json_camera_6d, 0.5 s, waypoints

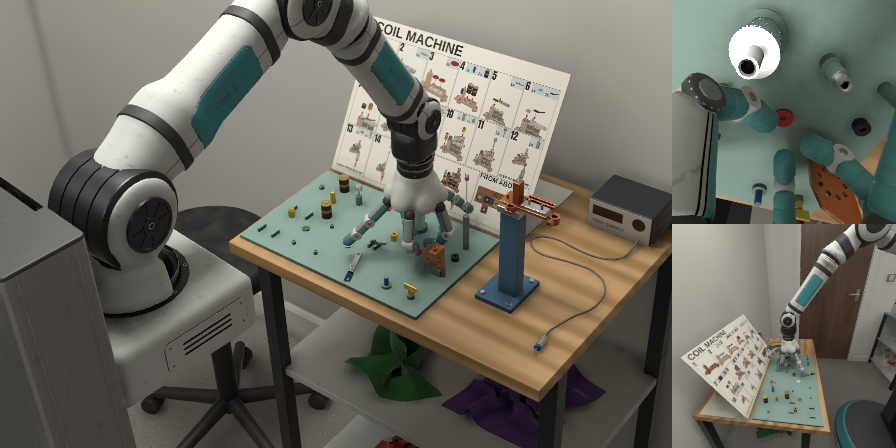R 139 31 1873, 6 81 59, 33 54 -77, 26, tips 0 -21 133, 113 -37 129, 13 17 133, -12 17 132, -112 -36 130. Base. Camera 1162, -6 -80 -59
{"arm": {"position": [0.139, 0.031, 1.873], "rotation": [0.941, -0.245, 0.232, 0.331, 0.539, -0.774], "gripper": 0.026, "thumb": [0.000, -0.021, 0.133], "index": [0.113, -0.037, 0.129], "middle": [0.013, 0.017, 0.133], "ring": [-0.012, 0.017, 0.132], "little": [-0.112, -0.036, 0.130]}, "base": [0.000, 0.000, 0.000]}

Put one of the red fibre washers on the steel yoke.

{"arm": {"position": [0.140, 0.051, 1.886], "rotation": [0.941, -0.245, 0.232, 0.331, 0.539, -0.774], "gripper": 0.026, "thumb": [0.000, -0.021, 0.133], "index": [0.112, -0.036, 0.130], "middle": [0.013, 0.017, 0.133], "ring": [-0.012, 0.017, 0.132], "little": [-0.113, -0.037, 0.129]}, "base": [0.000, 0.000, 0.000]}
